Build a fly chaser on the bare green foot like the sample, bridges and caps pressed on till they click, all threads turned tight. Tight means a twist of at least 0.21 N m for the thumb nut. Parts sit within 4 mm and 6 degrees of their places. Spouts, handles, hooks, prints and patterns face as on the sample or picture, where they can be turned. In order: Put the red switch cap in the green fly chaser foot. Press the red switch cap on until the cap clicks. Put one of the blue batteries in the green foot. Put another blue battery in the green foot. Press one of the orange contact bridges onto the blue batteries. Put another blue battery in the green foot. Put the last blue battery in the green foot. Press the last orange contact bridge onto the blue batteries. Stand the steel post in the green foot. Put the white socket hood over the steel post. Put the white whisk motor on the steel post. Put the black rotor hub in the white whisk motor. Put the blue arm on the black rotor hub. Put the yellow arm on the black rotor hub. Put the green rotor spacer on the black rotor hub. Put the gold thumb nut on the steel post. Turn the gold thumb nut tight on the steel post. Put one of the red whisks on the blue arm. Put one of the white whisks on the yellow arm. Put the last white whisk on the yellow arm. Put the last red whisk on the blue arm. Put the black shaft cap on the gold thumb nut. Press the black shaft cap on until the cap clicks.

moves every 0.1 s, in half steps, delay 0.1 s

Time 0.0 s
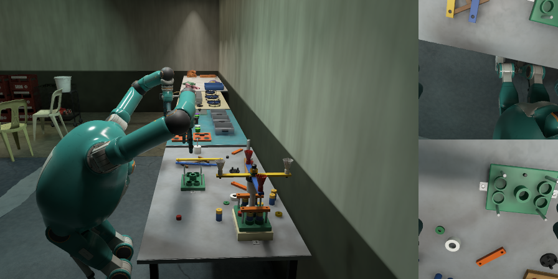C516 R480613611499600500480499598126t500425646i512574647m488574647e474567538 L447595680499600499521500402126t500575645i512426647m488426647e399563730

hold
R500494500e506506501 L500494500e507504503
R500480500e513514506 L498480498e517504505
R498464500500500498500e514508510 L498466498500500498500e519494505
R498450500e510496510 L498452498e519484503
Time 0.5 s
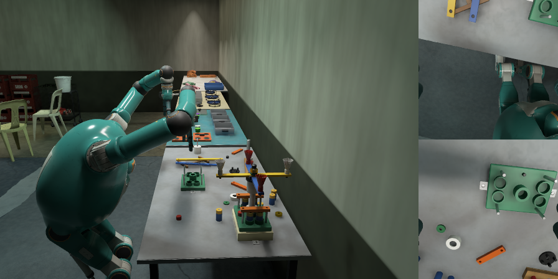C516 R480610611500600500480499598126t500425646i512574647m488574647e476568538 L446592679500600500521500402126t500575645i512426647m488426647e401564731

R498440500502500498500e504486511 L496442499500500498500e520476498
R498444500e498478509 L498446500e516472497
R498452498e493472507 L498452500e508466497
R500456498e491470506 L498456498e501464496
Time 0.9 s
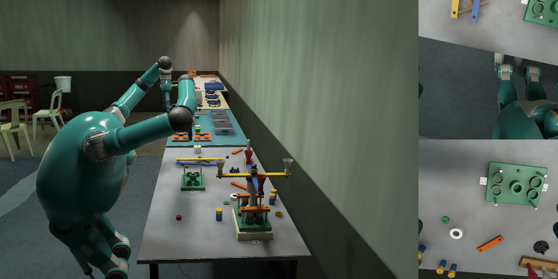C516 R479597611501600501480499598126t500425646i512574647m488574647e477565540 L446579679501600499521499402126t500575645i512426647m488426647e404559731

R500458500500500498500e487470506 L500458500e499462494
R500460502e485472507 L502460500e495460493
R500466502500500502500e483476507 L502466500e488458492
R504484501499500504500e483486505 L504482501500500502500e484464493
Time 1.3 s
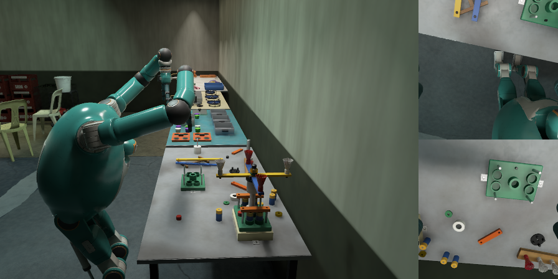C516 R479588611502600501480499598126t500425646i512574647m488574647e474559542 L445570679501600500521499402126t500575645i512426647m488426647e404550729

R506504501e493510507 L509500502501500504500
R504510501498500502500e501518506 L507506503
L504506501
L500494500500500498500
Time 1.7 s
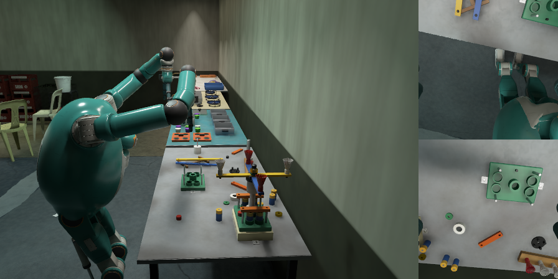C516 R480589611499600500480500598126t500425646i512574647m488574647e472559543 L447570680499600500521500402126t500575645i512426647m488426647e402546728

L496494499
Rt500502500i500498500m500498500
R500486498t500511500i500489500m500489500e495484495 L498486500500498500500
R501476494t500512500i500488500m500488500e490466490 L499470504500496500500e489476494
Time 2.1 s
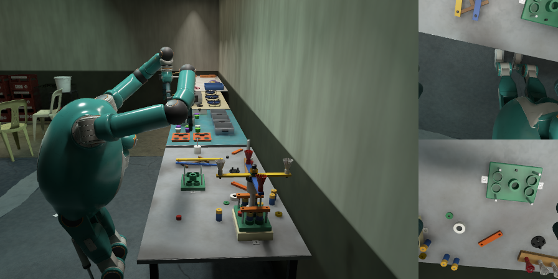C516 R480588611499600500480500598126t500426646i512572647m488572647e472559544 L446569680499600500522500402126t500575645i512426647m488426647e402546728

R496492470t500511499i500489499m500489499e486462458 L490474514498486502500e475474498
R491526443t500508499i500490499m500490499e483472422 L478488524496472503500e465488510
R491552428500502500500t500506500i500489500m500489500e479480406 L476502527497464505500e458492516
R493564428t500506500i500488500m500488500e477498411 L478510526499464504500e456496512
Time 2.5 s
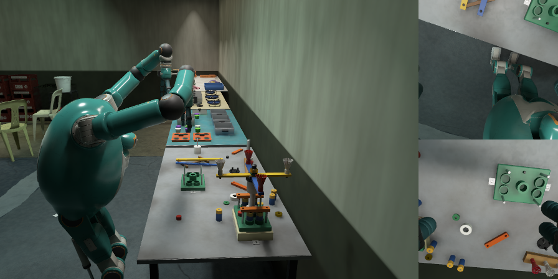C516 R479590603500600500480500598100t500440645i512557646m488557646e469552535 L444565683498600497536498407126t500575645i512426647m488426647e398542729

R493570432500502500500t500506500i500487500m500487500e483520422 L480516524496464503500e462502515
R494574434t500507500i500488500m500488500e485534428 L482520524496464503500e464508515
R494574436500504500500t500508500i500488500m500488500e481534430 L482520524496464503500
R494572436t500508500i500488500m500488500 L482518524494464503500
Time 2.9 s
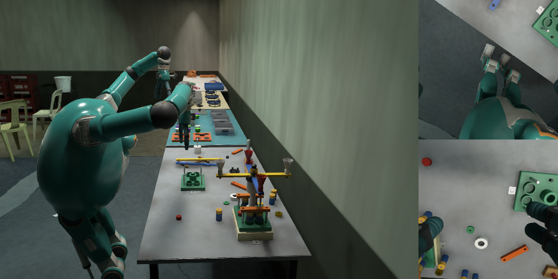C516 R477605588500600500481500598078t500447646i512543647m488543647e465556517 L440569688496600494560498420126t500575645i512426647m488426647e389542732

R492576434500502500500t500509500i500488500m500488500 L482520524494464503500
R492574436500502500500t500509500i500495500m500495500 L482520524496464503500
R494574436500502500500t500509500i500495500m500495500 L482522522494464503500
R494572436500504500500t500511500i500496500m500496500 L482522522494464503500
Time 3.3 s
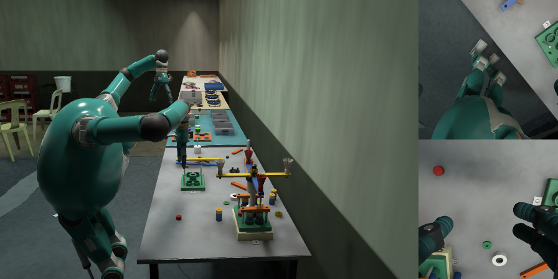C516 R475622573500600500483500599057t500458646i512532647m488532647e459563502 L436574693496599489580497440126t500575645i512426647m488426647e381545735

R492574436t500511500 L482522522496464501500
R492574436500502500500t500507499i500493499m500493499 L484522521496464501500
R495576438500502500500t500502500i500499500m500499500 L484524521494464501500
R495576440t500506499i500495499m500495499 L483524519494464499500
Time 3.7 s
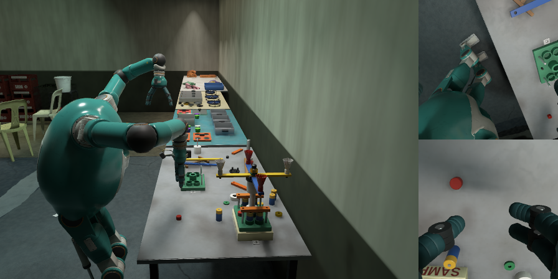C516 R473641557500600500486500599041t500469645i512526646m488526646e449569488 L432579699499599484595496468126t500575645i512426647m488426647e369549738

R493576442500502500500t500502500i500502500m500502500 L483526519494464499500
R494576448 L483528519494466501500
R497560464500502498500 L487530517496474501500
R498542480 L492532512498482498500
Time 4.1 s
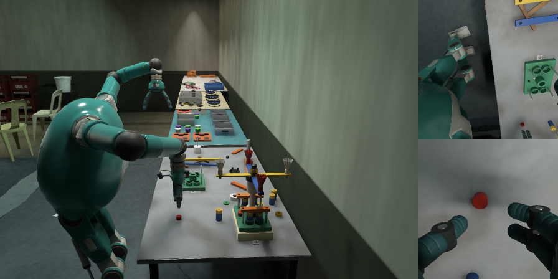C516 R472655547500600500487500599039t500471645i512527646m488527646e443572483 L429585702503598480599495490126t500575645i512426647m488426647e362551738

R501522492 L495522507
L496508503500498500500
L500500500
hold
Rt500502500i500498500m500498500
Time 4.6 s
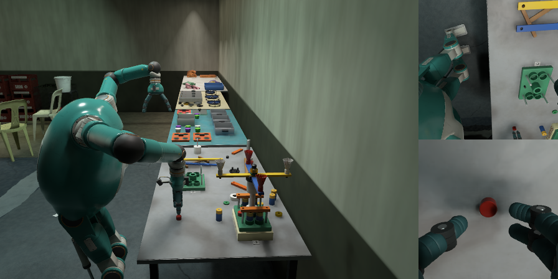C516 R472659545501600500487500599040t500471645i512528646m488528646e442574482 L428589703505598480600494496126t500575645i512426647m488426647e357552738

R500506500t500504500i500496500m500496500
R500516498
R502528498t500504500i500496500m500496500
R502536498t500504500i500496500m500496500
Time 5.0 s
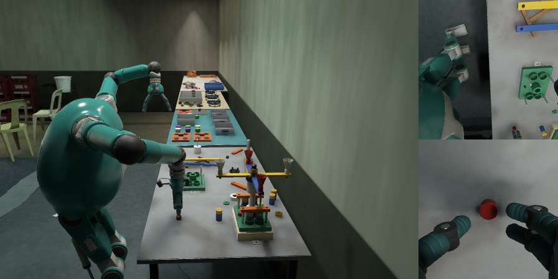C516 R472662545501600500487500599033t500474645i512525646m488525646e443575482 L428589703505598480600494496126t500575645i512426647m488426647e357552738

R502532498t500504500i500496500m500496500
R500522500500500502500t500504500i500496500m500496500
R500512500t500504500i500496500m500496500
Rt500504501i500496501m500496501
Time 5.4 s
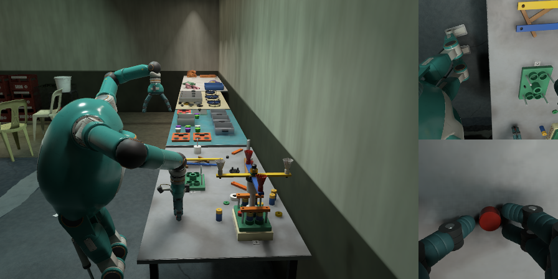C516 R472668545500600500487500599024t500479645i512520646m488520646e444578483 L428589703505598480600494496126t500575645i512426647m488426647e357552738

Rt500504501i500496501m500496501
Rt500504500i500496500m500496500
Rt500506500i500494500m500494500
Rt500501500i500494500m500494500
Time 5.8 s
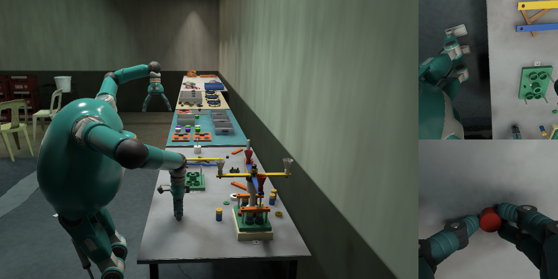C516 R472668545500600500487500599016t500483646i512516647m488517647e444579483 L428589703505598480600494496126t500575645i512426647m488426647e357552738

Rt500503499i500498499m500498499
Rt500509496i500495497m500494497
Rt500516493i500491496m500491496
R500488500t500517492i500489495m500488495
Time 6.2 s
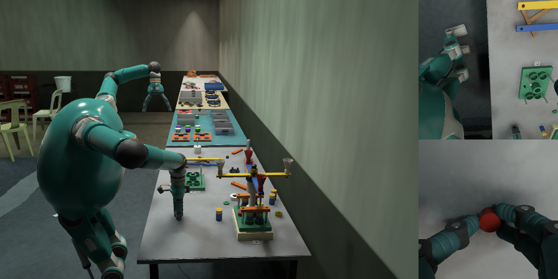C516 R472668545500600500487500599013t500484646i512515646m488515647e444579483 L428589703505598480600494496126t500575645i512426647m488426647e357552738

R498472502t500516493i500488495
R499450518500496500500m500487495
R499432539500492500500
R500432563500486500500
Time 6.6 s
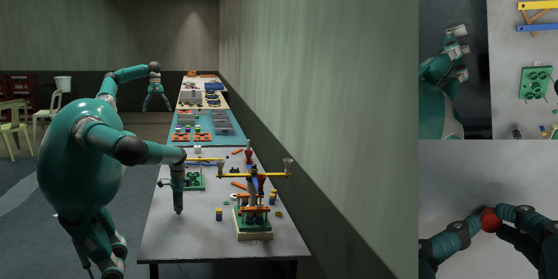C516 R472660548500600500485500599012t500486645i512514646m488515647e444576483 L428588703505598480600494496126t500575645i512426647m488426647e357552738

R498444580500482500500e549496546
R499458592500480500500e560502562
R499468596500480500500
R500474598500482500500
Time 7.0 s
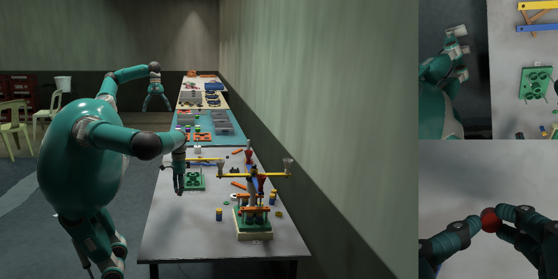C516 R472649566500600500472500596012t500486645i512514646m488515647e453575492 L428588703505598480600494496126t500575645i512426647m488426647e357552738

R498480600500482500500
R498480600500480500500
R500482600500480500500
R500482600502480500500
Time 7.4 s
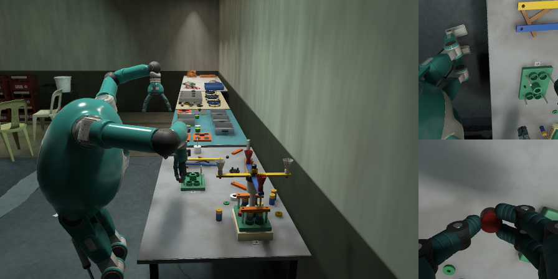C516 R472644588500600500458500591012t500486645i512514646m488515647e466578511 L428589703505598480600494496126t500575645i512426647m488426647e357552738

R498482600502480500500e530496596
R498486600500480500500
R498492600500482500500
R500504600500482500500
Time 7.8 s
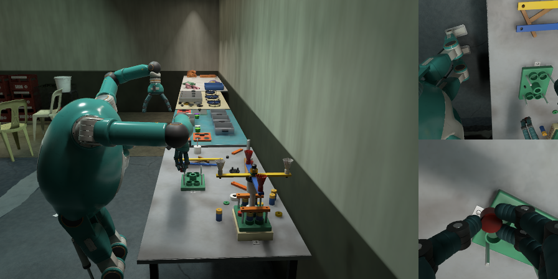C516 R472641610500600500445500584012t500486645i512514646m488515647e473578533 L428589703505598480600494496126t500575645i512426647m488426647e357552738

R499520596502480500500
R498546580502482500500
R501566559500486498500
R500562533
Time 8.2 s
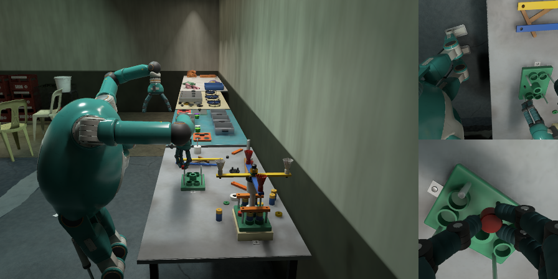C516 R472648629499600500434500575012t500486645i512514646m488515647e474582553 L428589703505598480600494496126t500575645i512426647m488426647e357552738

R500546512502498500500
R500526502
hold
hold
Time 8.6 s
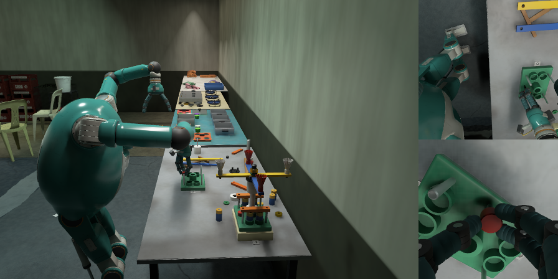C516 R472656632500600500433500574012t500486645i512514646m488515647e473588558 L428588703505598480600494496126t500575645i512426647m488426647e357552738

R500512498504500501500e501500492
R502522498508500501500
R502528498506500501500
R500530500
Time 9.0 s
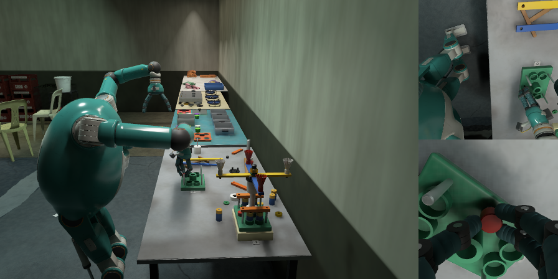C516 R472659632499600504433497574012t500486645i512514646m488515647e473589556 L428588703505598480600494496126t500575645i512426647m488426647e357552738

R500520502
hold
hold
hold
Rt500508497i500494498m500493497
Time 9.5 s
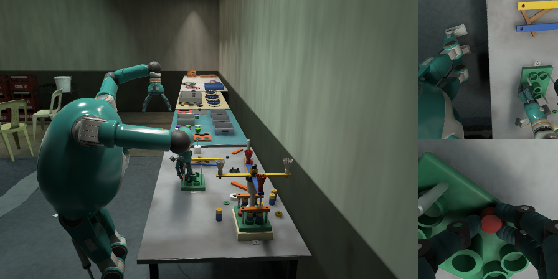C516 R472663632499600504433496574012t500486645i512514646m488515647e473592556 L428588703505598480600494496126t500575645i512426647m488426647e357552738

Rt500499500i500499500m500499500
Rt500498500i500502500m500502500
R500496500t500498500i500503500m500503500
R500482500496500499500t500497500i500504500m500504500
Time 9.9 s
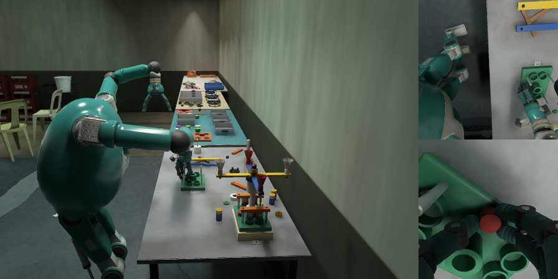C516 R472663632499600504433496574016t500483645i512516647m488516647e473592556 L428589703505598480600494496126t500575645i512426647m488426647e357552738

R496470503491500498500
R483478519m500503500
R471492532t500498500
R478506524i500501500m500501500
